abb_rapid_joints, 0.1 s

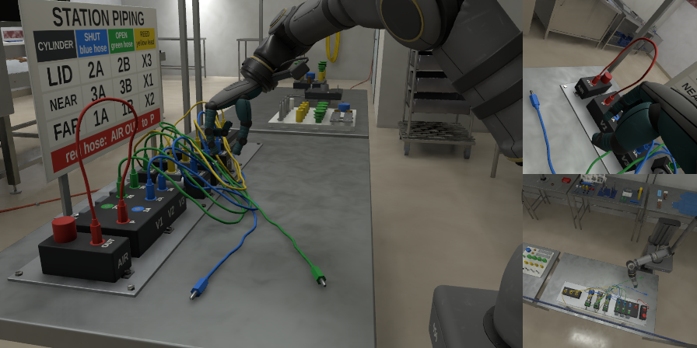R joints 2 36 -55 83 72 83 -89, 492 -207 167, 1 16 -99, 91 42 7, 12, tips 12 22 104, 13 57 106, 5 36 62. Torso joints 530. Base. Camera 297 477 357, 19 -93 -31, -98 -20 0
MoveAbsJ [2.5,36.0,-55.2,82.6,71.9,82.7,-89.3], vmax, fine, tool0;
g_MoveTo 11.6;
Set_thumb [12.2,22.2,104.4];
Set_index [13.2,56.7,105.6];
Set_middle [5.5,36.1,62.5];
Set_torso [530.2];
Set_base [0.0,0.0,0.0];

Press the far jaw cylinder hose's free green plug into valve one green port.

MoveAbsJ [8.0,38.0,-53.3,82.5,71.7,91.9,-84.4], vmax, fine, tool0;
Set_thumb [11.7,22.0,104.5];
Set_index [13.3,56.8,105.6];
Set_middle [5.4,36.2,62.0];
